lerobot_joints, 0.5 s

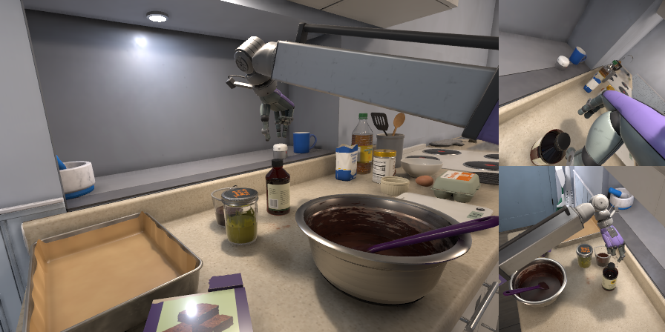R joints -55 107 321 -38 -101 76, 593 587 1150, 0 0 -100, 87 -50 0, 61, tips 14 10 122, 24 85 123, 7 88 123, -9 30 76, -18 31 67. Torso joints 615. Camera -147 538 1221, 96 17 -21, 16 -99 -5
{"j1.pos": -55.0, "j2.pos": 107.1, "j3.pos": 320.7, "j4.pos": -37.7, "j5.pos": -100.7, "j6.pos": 75.6, "grip.pos": 65, "thumb_x.pos": 13.5, "thumb_y.pos": 10.4, "thumb_z.pos": 121.7, "index_x.pos": 24.1, "index_y.pos": 84.5, "index_z.pos": 123.1, "middle_x.pos": 6.6, "middle_y.pos": 87.7, "middle_z.pos": 122.8, "ring_x.pos": -8.6, "ring_y.pos": 30.4, "ring_z.pos": 76.3, "little_x.pos": -17.6, "little_y.pos": 31.0, "little_z.pos": 67.5, "t1.pos": 615.4}

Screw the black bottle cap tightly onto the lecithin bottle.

{"j1.pos": -55.1, "j2.pos": 108.0, "j3.pos": 324.6, "j4.pos": -37.8, "j5.pos": -101.4, "j6.pos": 75.1, "grip.pos": 65, "thumb_x.pos": 14.2, "thumb_y.pos": 10.1, "thumb_z.pos": 121.7, "index_x.pos": 23.9, "index_y.pos": 84.3, "index_z.pos": 123.0, "middle_x.pos": 6.6, "middle_y.pos": 85.9, "middle_z.pos": 122.8, "ring_x.pos": -8.6, "ring_y.pos": 30.6, "ring_z.pos": 77.0, "little_x.pos": -17.8, "little_y.pos": 32.6, "little_z.pos": 71.3, "t1.pos": 615.3}
